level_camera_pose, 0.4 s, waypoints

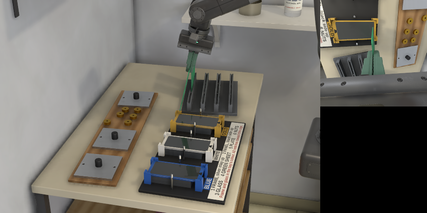R 84 719 1632, -20 98 6, -97 -20 16, 1. Base. Camera 948, -1 47 88, 100 2 0
R521680658480598506403480516001 B500500500

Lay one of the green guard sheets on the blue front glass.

R520687622450587499415451517000
